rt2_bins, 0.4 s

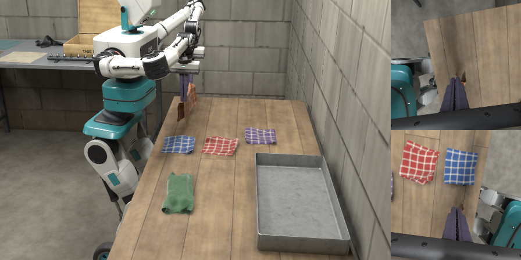R 329 -81 168, -3 0 -100, -98 -17 3, 2. L 283 164 167, -3 -1 -100, 98 18 -3, 1. Base. Camera 914 -1910 876, -25 88 -41, 96 28 0

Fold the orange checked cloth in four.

0 129 128 107 120 169 127 255 129 129 107 121 171 127 255 128 128 128
